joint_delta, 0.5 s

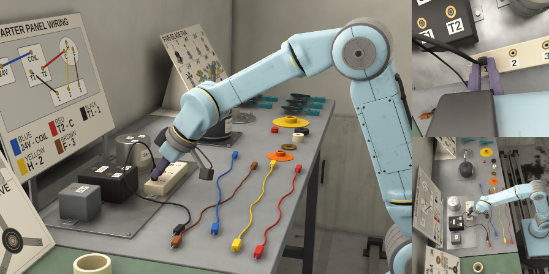R joints -5 14 -10 107 -1 28 -12, 602 -26 51, 57 -3 -82, -5 -100 0, 12. Torso joints 265. Base. Camera 160 1040 481, 28 -91 -29, -95 -30 0

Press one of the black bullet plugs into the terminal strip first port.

R500501500500500500500510 B500500500
